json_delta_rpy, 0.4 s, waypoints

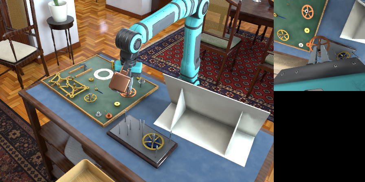R 714 -47 176, 0 0 -100, -46 89 0, 11. Base. Camera 1415 454 820, -66 -43 -61, -56 83 3

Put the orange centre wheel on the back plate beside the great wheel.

{"arm": {"position": {"x": 89.4, "y": 146.0, "z": 8.8}, "rotation": {"roll": 0.3, "pitch": -0.2, "yaw": 0.0}, "grip": 0.00}, "base": {"forward": 0.0, "left": 0.2, "turn_left": 0.0}}
